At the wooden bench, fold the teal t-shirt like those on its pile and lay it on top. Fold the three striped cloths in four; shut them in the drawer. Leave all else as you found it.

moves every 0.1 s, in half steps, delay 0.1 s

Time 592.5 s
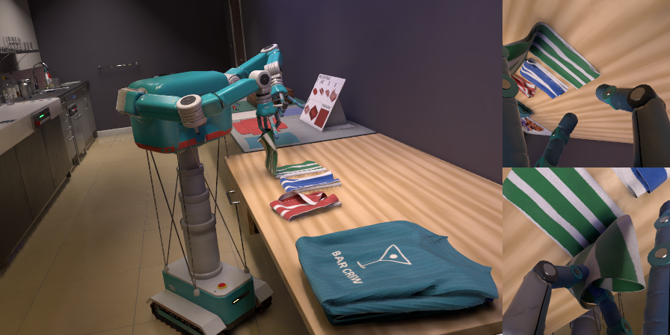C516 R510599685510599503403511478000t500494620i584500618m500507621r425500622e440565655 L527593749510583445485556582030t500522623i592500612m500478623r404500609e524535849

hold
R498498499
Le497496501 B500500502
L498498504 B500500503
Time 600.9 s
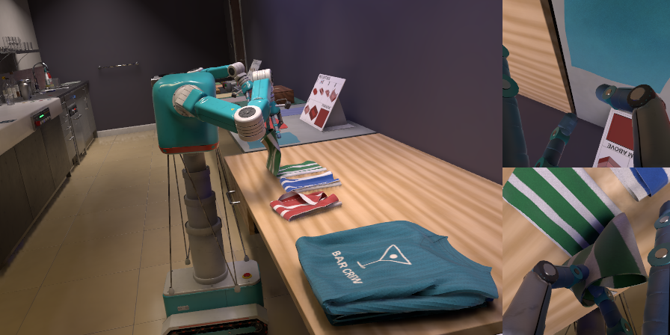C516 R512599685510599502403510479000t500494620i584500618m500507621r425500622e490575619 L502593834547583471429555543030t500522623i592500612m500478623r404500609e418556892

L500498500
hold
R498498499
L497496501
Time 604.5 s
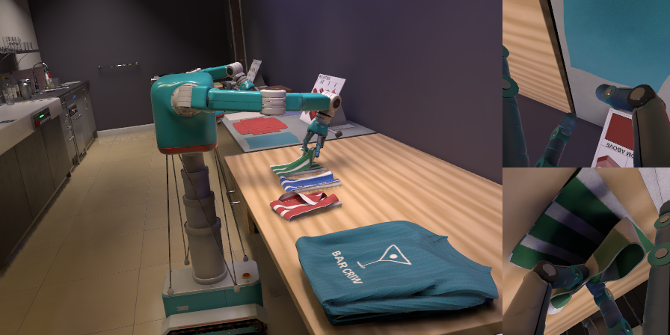C516 R548624694455589491413454481000t500495619i584500618m500508621r425500622e513566656 L500593835548583472429556543030t500522623i592500612m500478623r404500609e416556892

R514528503497498505500
R512520504
R508512502499500502500
R502504501
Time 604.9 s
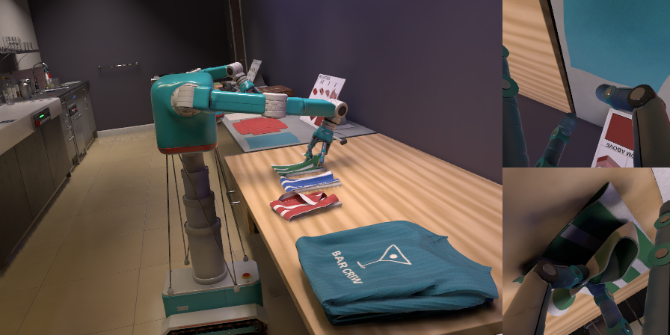C516 R552630695452587489415450481000t500495619i584500618m500508621r425500622e514570666 L500593835548583472429556543030t500522623i592500612m500478623r404500609e416556892

hold
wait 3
Rt500520484m500467469r499500500
Rt500513490i503500498m500475479r494500497
Rt500496499i507500495m500496495r488500494
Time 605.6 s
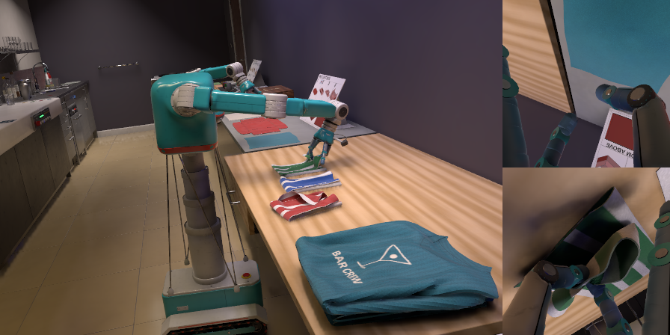C516 R552631695451587489415450481000t500495619i584500618m500508621r425500622e514571668 L500593835548583472429556543030t500522623i592500612m500478623r404500609e416556892

Rt500484503m500513501r486500492
Rt500482504i509500492m500516502r488500493
Rt500485504m500518504r489500492
Rt500494502i506500495m500509502
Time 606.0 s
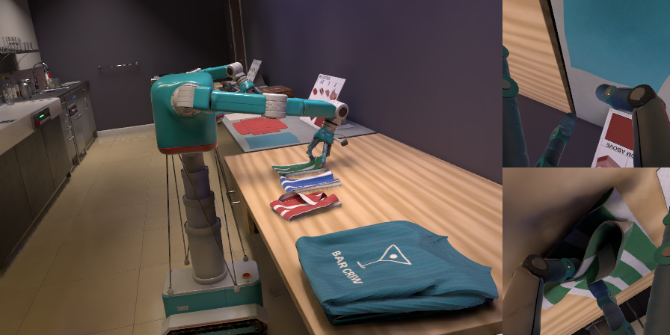C516 R552631695451587489415450481012t500486621i590500614m500511620r413500616e514571668 L500593835548583472429556543030t500522623i592500612m500478623r404500609e416556892

Rt500500501i506500495m500503501
Rt500501500i503500497r498500498
Ri502500498m500499500
hold
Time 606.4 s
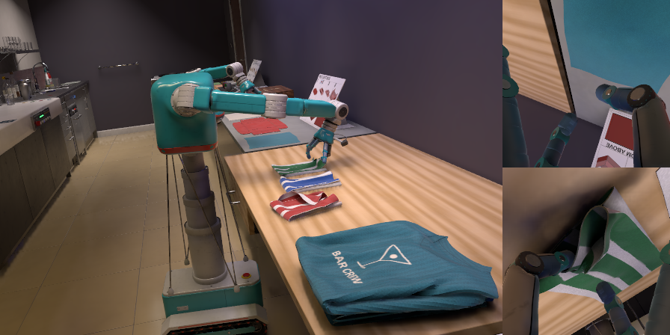C516 R552631695451587489415450481033t500477624i596500609m500524623r405500609e514570668 L500593835548583472429556543030t500522623i592500612m500478623r404500609e416556892

Ri503500497r498500498
hold
R500498500
R510498503501500498500i502500498
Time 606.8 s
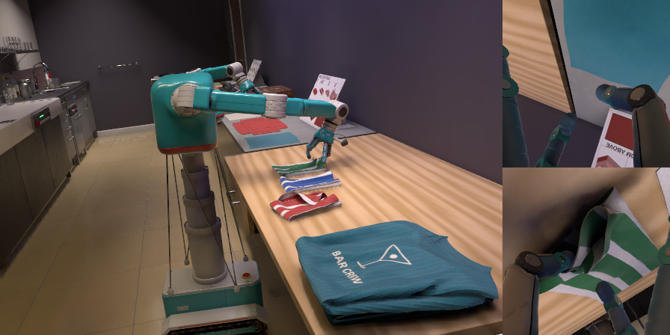C516 R552631695451587489415450481032t500477623i594500610m500523623r406500610e514570668 L500593835548583472429556543030t500522623i592500612m500478623r404500609e416556892

R519496508501500494500
R525494513502500488500
R528492515504500480500
R527490514506500476500
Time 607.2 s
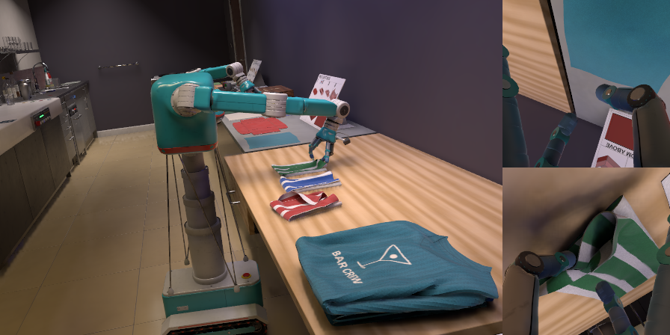C516 R555631696454588490414453481032t500477623i594500611m500523623r406500610e515570671 L500593835548583472429556543030t500522623i592500612m500478623r404500609e416556892

R521484511505500473500t500499500i502500498m500501500
R512472507505500473500
R505460503507500474500t500499500m500502500
R503452499506502476500t500499500i502500498m500501500
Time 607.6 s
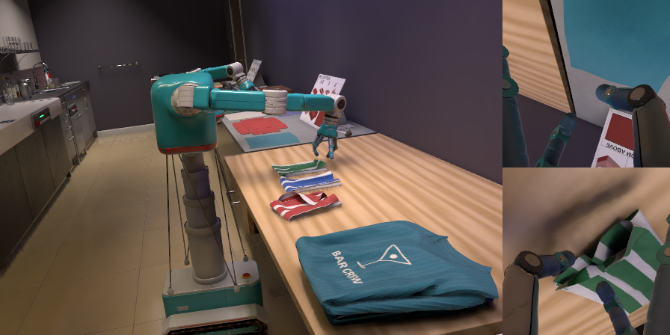C516 R561628699473596493406472479033t500476623i593500611m500523623r406500610e515566663 L500593835548583472429556543030t500522623i592500612m500478623r404500609e416556892

R499450497506500476500t500499500m500502500
R497448496505500478500t500499500m500501500
R494450494505500478500t500498500i502500498m500502500
R489450494506500476500m500501500
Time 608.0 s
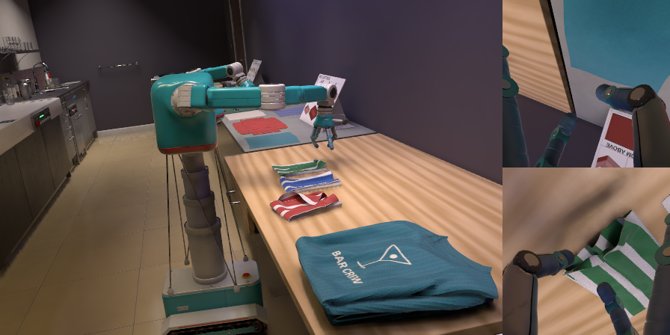C516 R562618699491600498403491478036t500475623i592500612m500525623r406500610e512559651 L500593835548583471429556543030t500522623i592500612m500478623r404500609e416556892

R486450493505500478500i502500498m500501500
R482452491505500478500t500499500i502500498m500501500
R478454491505500478500t500499500
R474456489506500480500m500501500
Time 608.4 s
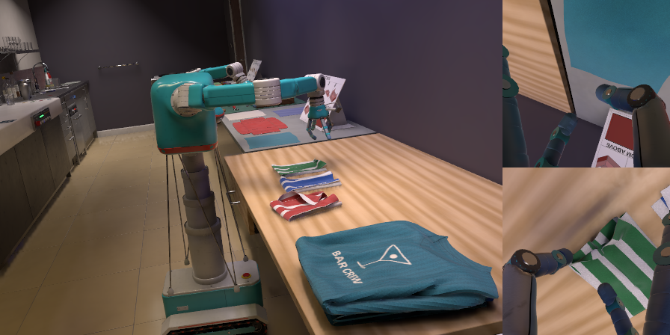C516 R560608697509600502403509478039t500474623i591500613m500526623r405500610e508553640 L500593835548583471429556543030t500522623i592500612m500478623r404500609e416556892

R471458487506500480500t500499500m500502500
R469460486504500480500i504500497
R468462488503500481500t500499500
R470466489504500484500
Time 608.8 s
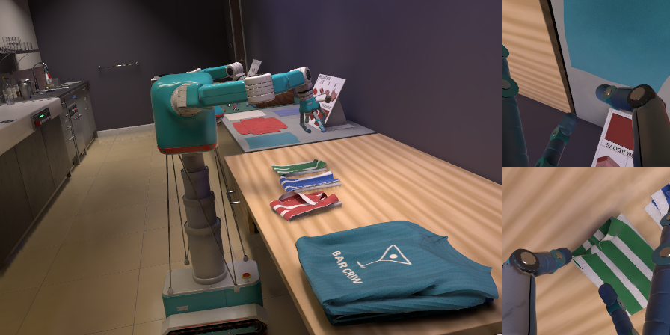C516 R555600695523597505405523479041t500473623i590500614m500527623r405500610e501548630 L500593835548583471429556543030t500522623i592500612m500478623r404500609e416556892

R473472488503500486500i503500497
R478478491503500490500i503500497
R485486494501500494500i503500497
R492492498
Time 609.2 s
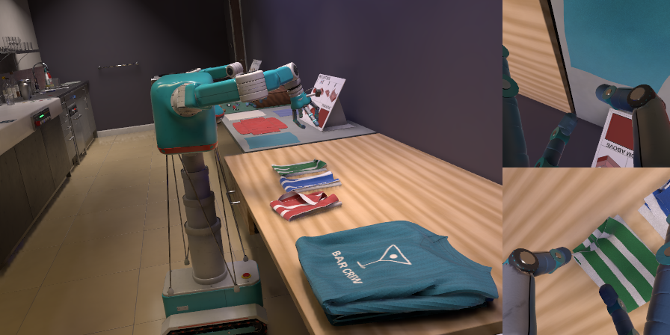C516 R549593692535593508409536480043t500472623i593500612m500528623r405500610e496545623 L500593834548583472429556543030t500522623i592500612m500478623r404500609e416556892

R496496498501500498500
hold
hold
L498498499
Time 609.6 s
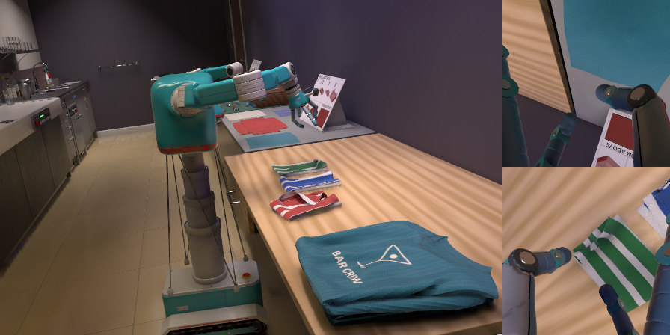C516 R548593692537593508410538480043t500472623i593500611m500528623r405500610e495545622 L500593834548583472429556543030t500522623i592500612m500478623r404500609e416556892

B499501504
B497501511
R498496499 B496501521
L496496500 B494501532
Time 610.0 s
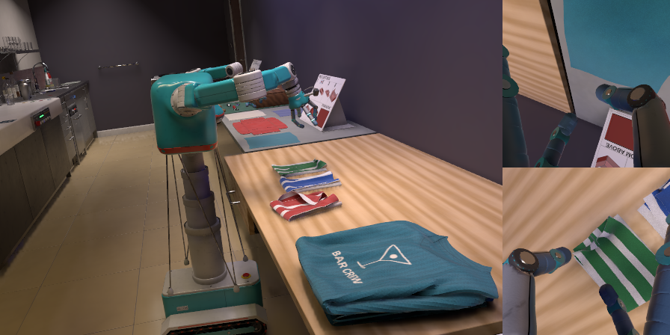C516 R548593692537593509410538480043t500472623i593500611m500528623r405500610e495545622 L499593835548583472429556543030t500522623i592500612m500478623r404500609e415556892

R499496502 B492502540
L497498501 B490502548
R499498502 B488503556
L497498501 B487504564
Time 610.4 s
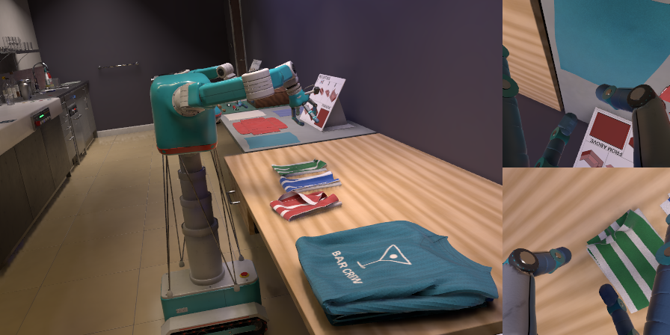C516 R549593703536593512412538471043t500472623i593500611m500528623r405500610e503545629 L487593840550583476425556536030t500522623i592500612m500478623r404500609e398557889

B485505571
R499498502 B484507579
L498496499 B483508588
B482509596
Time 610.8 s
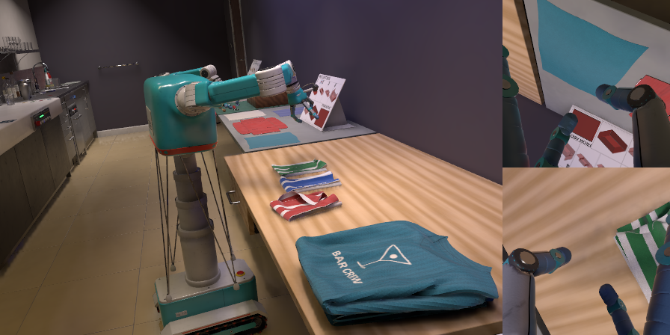C516 R548593721533593517418538458043t500472623i593500611m500528623r405500610e514545641 L465593847553583485420556523030t500522623i592500612m500478623r404500609e369557881

R500498500 B482510602
R500498500500498500500 B482512607
R501498503 L499498502500498500500 B483513611
B483515613
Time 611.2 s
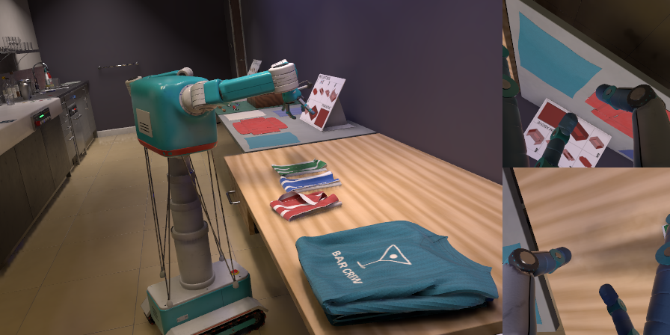C516 R542593746529593524429538441043t500472623i593500611m500528623r405500610e526545660 L434593851556583496417556506030t500522623i592500612m500478623r404500609e334557864

B484517612
B485518611
B485520609
B486521608
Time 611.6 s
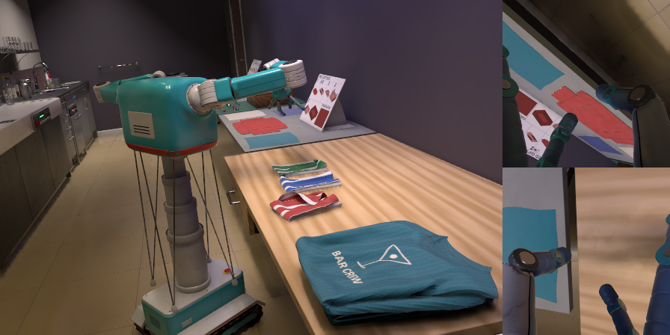C516 R531593772522593530445538425043t500472623i593500611m500528623r405500610e536545685 L401593848555583510418556485030t500522623i592500612m500478623r404500609e300557837

B487523604
B487525600
R500498500 B487526595
B488528588
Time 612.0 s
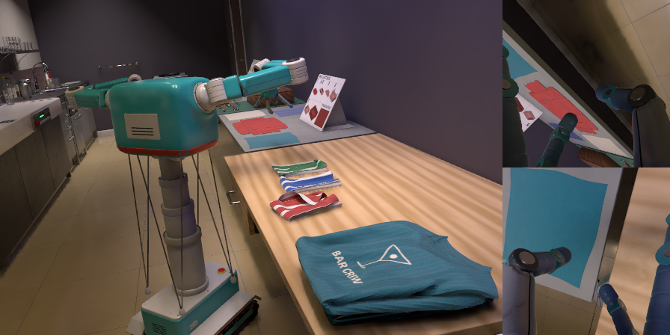C516 R516593794515593534463538415043t500472623i593500611m500528623r405500610e540545710 L372593840551583522423556468030t500522623i592500612m500478623r404500609e277557807

B489529582
B490531576
R501498498 B492532566
B494534553
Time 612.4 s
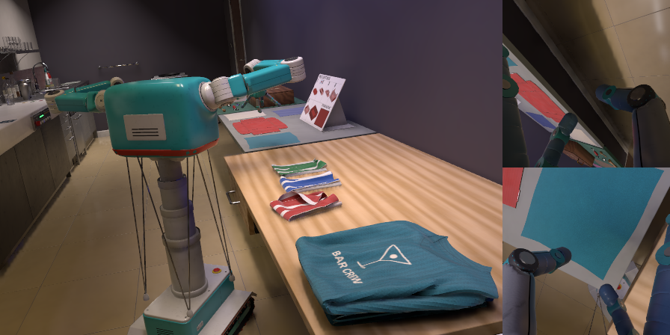C516 R501593809509593537478538410043t500472623i593500611m500528623r405500610e540545730 L352593829547583530430556455030t500522623i592500612m500478623r404500609e264557781

L502498501500502500500 B495535538
B496536523
R502498496500502500500
L500498500 B493538505
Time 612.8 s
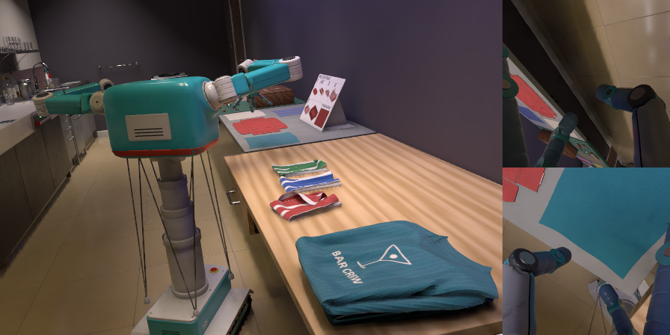C516 R492593818505593537487538408043t500472623i593500611m500528623r405500610e538545743 L342593823544583535435556449030t500522623i592500612m500478623r404500609e258557765

B483539498
B471536513
B461534521
L497496494 B452533523
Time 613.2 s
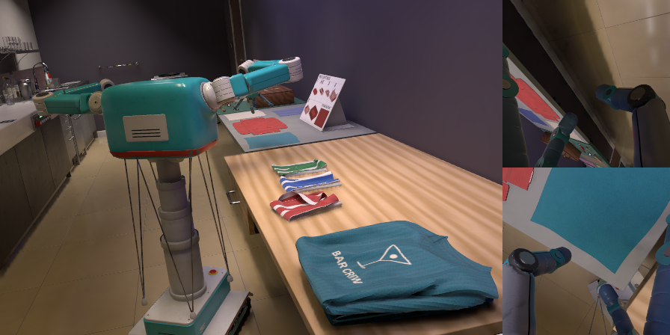C516 R493593809506593537483537409043t500472623i593500611m500528623r405500610e537545733 L343593820544583533433555451030t500522623i592500612m500478623r404500609e258557764

B444532523
B438531524
B434530524
B432529524
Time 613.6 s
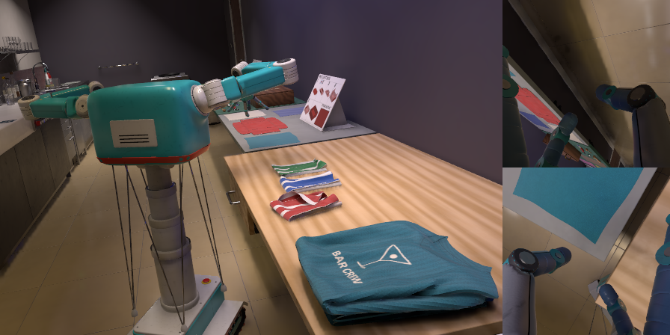C516 R486593788506593537483537409043t500472623i593500611m500528623r405500610e530545712 L336593798545583533433556451030t500522623i592500612m500478623r404500609e251557743

B431527524
B432526524
B436525524
B442524524
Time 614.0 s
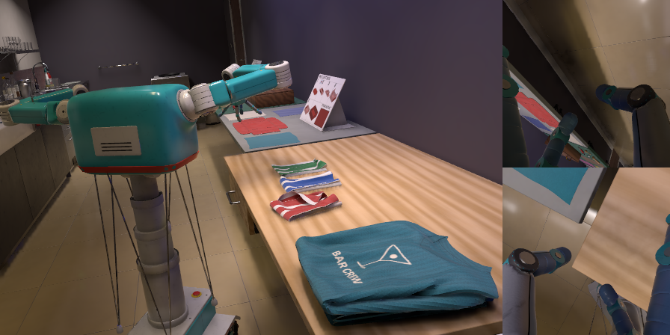C516 R477593761507593537484538409043t500472623i593500611m500528623r405500610e521545685 L327593771545583533433556451030t500522623i592500612m500478623r404500609e242557716

B450524524
B458523524
B468523524
R502498501 B480523524
